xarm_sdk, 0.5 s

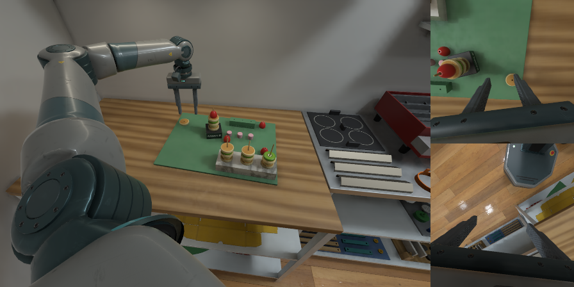R 463 -241 239, 0 0 -100, 0 100 0, 128. L 499 657 102, -1 -1 -100, -73 69 0, 59. Base. Head 47 44. Camera 110 62 579, 49 53 -70, 73 -68 0
right.set_servo_cartesian([462.9, -240.5, 238.5, -180.0, -0.1, 180.0])
right.set_gripper_position(850)
left.set_servo_cartesian([498.7, 657.1, 102.2, -180.0, -0.5, -133.4])
left.set_gripper_position(390)
base.move(0.0, 0.0, 0.0)
head.move(47.0, 44.0)

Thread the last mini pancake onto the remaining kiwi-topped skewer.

right.set_servo_cartesian([462.9, -240.6, 238.5, -180.0, -0.1, 180.0])
left.set_servo_cartesian([497.6, 701.5, 61.7, -179.9, -0.1, -133.4])
head.move(46.9, 44.0)
